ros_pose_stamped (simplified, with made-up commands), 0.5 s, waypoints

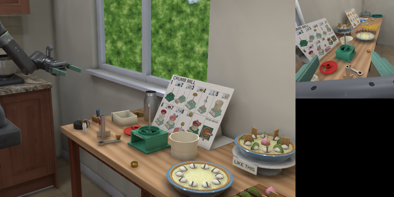R 406 -241 1175, 42 -89 -20, -90 -43 3, 110. Base. Camera -342 -1798 1500, 60 76 -26, 79 -62 0
pose: {position: {x: 0.4060, y: -0.2411, z: 1.1750}, orientation: {x: 0.661, y: -0.403, z: 0.529, w: 0.348}}
gripper: {position: 0.1100}
base: {forward: 0.0000, left: 0.0000, turn_left: 0.000}

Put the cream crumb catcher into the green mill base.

pose: {position: {x: 0.4313, y: -0.2345, z: 1.1566}, orientation: {x: 0.656, y: -0.431, z: 0.511, w: 0.350}}
gripper: {position: 0.1030}
base: {forward: 0.0000, left: 0.0002, turn_left: 0.000}
